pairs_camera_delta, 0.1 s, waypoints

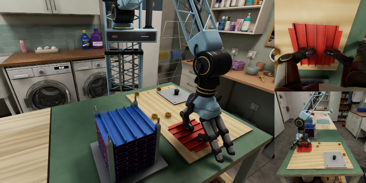R 228 166 563, 0 90 43, 47 38 -80, 24, tips 0 -26 158, 30 119 162, 0 22 160, -30 120 161. Base. Camera 413, 1 -90 -44

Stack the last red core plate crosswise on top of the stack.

position x=+0 y=-1 z=+0 rotation rx=-0.1 ry=-0.4 rz=-0.3 grip=-15 thumb thumb_x=+0 thumb_y=+4 thumb_z=-2 index index_x=+0 index_y=-8 index_z=+6 middle middle_x=+0 middle_y=-8 middle_z=-3 ring ring_x=+0 ring_y=-8 ring_z=+6 | base forward=+0 left=+0 turn_left=+0.1
